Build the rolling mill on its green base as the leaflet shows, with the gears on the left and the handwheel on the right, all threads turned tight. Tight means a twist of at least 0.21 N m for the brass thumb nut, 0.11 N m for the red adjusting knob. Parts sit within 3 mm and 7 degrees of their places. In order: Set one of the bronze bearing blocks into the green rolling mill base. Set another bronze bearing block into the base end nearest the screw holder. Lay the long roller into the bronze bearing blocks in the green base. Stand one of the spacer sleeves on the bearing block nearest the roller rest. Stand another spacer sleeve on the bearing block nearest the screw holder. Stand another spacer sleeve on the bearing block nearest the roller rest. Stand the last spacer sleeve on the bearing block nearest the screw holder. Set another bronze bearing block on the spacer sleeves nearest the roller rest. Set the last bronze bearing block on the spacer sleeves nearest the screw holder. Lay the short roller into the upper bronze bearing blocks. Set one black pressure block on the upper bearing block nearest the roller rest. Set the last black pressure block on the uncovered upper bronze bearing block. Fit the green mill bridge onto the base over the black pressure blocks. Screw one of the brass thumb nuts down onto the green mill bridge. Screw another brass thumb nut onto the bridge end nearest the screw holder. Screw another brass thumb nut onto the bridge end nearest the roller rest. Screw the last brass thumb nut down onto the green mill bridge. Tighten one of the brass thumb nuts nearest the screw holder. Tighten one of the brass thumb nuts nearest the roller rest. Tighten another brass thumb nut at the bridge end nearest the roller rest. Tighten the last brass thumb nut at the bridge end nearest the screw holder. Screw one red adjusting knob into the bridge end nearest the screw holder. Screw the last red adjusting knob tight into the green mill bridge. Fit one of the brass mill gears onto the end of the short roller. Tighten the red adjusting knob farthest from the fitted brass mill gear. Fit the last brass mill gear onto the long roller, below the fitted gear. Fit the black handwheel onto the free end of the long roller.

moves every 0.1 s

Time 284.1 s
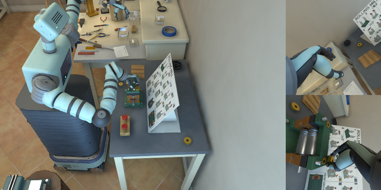C549 R490737473538585463570500572011t512523604i514554605m505537553e449711399 L465682578500600500401500486048t513491604i517431606m504430605e384666613

R501498498500515500500
R501498497500511500500
hold
Rt508536482i506465480
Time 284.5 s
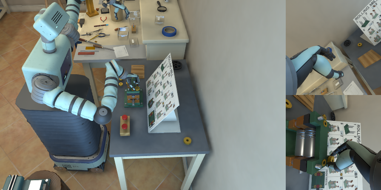C549 R490737473533585459579500562011t511523604i514554605m505537553e450712403 L465682578500600500401500486048t513491604i517431606m504430605e384666613

hold
R499499498500500500500
hold
hold
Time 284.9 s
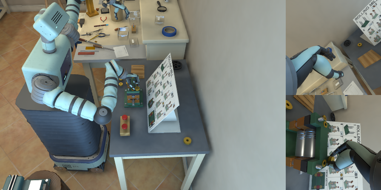C549 R489737473533585460578499562008t513525604i514553605m505537553e450712403 L465682578500600500401500486048t513491604i517431606m504430605e384665613

R501499496
hold
Rt503522491i504476489
Rt500505498i500494498
